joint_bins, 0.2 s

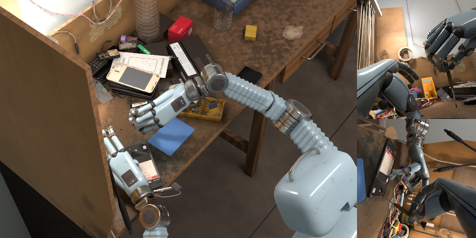R joints 95 50 -26 81 91 -58 -84, 793 -9 881, 85 10 -52, -12 99 -1, 2, tips 19 79 127, 24 98 127, 5 96 126, -11 109 123, -28 111 106. L joints 63 50 -22 109 0 -35 80, 790 80 822, 59 -55 -59, -73 -6 -68, 108, tips 15 -30 126, 25 -155 128, 6 -155 127, -9 -63 72, -21 -61 62. Torso joints 69. Camera 79 683 2145, 39 -47 -79, -77 -64 0

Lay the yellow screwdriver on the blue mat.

122 127 133 130 137 126 94 0 128 128 128 128 128 128 128 128 128 128 128 128 128 128 128 128 128 128 128 128 128 128 255 128 128 128 128 128 128 128 128 128 128 128 128 128 128 128 128
